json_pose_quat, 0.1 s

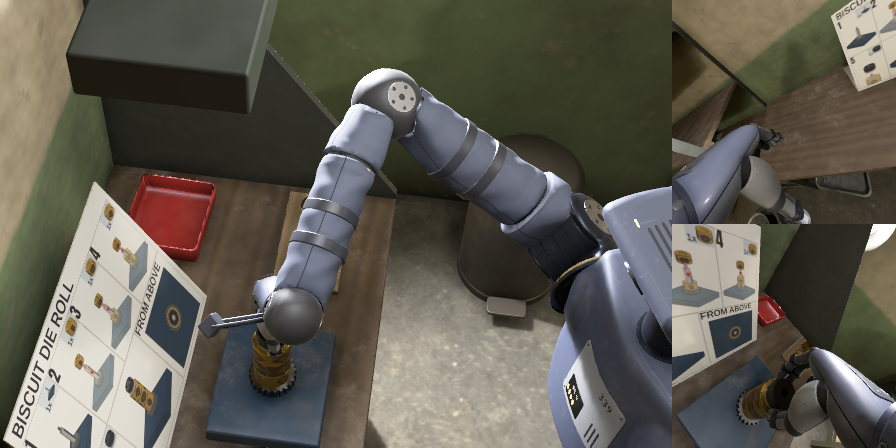R 498 -242 165, 0 0 -100, -6 -100 0, 44, tips 15 17 124, 24 75 125, 6 75 125, -10 40 66, -21 39 60. L 489 250 271, 0 0 -100, -100 0 0, 96, tips 15 12 123, 21 -106 124, 4 -106 125, -13 -107 122, -28 -104 102. Base. Camera 654 611 1520, -17 -59 -79, -97 24 3
{"right": {"position": [0.498, -0.242, 0.165], "rotation": [0.000, -1.000, 0.029, 0.000], "gripper": 0.044, "thumb": [0.015, 0.017, 0.124], "index": [0.024, 0.075, 0.125], "middle": [0.006, 0.075, 0.125], "ring": [-0.010, 0.040, 0.066], "little": [-0.021, 0.039, 0.060]}, "left": {"position": [0.489, 0.250, 0.271], "rotation": [0.000, 0.707, -0.707, 0.000], "gripper": 0.096, "thumb": [0.015, 0.012, 0.123], "index": [0.021, -0.106, 0.124], "middle": [0.004, -0.106, 0.125], "ring": [-0.013, -0.107, 0.122], "little": [-0.028, -0.104, 0.102]}, "base": [0.000, 0.000, 0.000]}

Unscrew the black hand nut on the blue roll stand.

{"right": {"position": [0.498, -0.243, 0.165], "gripper": 0.026, "thumb": [0.015, 0.019, 0.124], "index": [0.024, 0.068, 0.125], "middle": [0.006, 0.068, 0.125], "ring": [-0.011, 0.040, 0.066], "little": [-0.020, 0.039, 0.060]}}
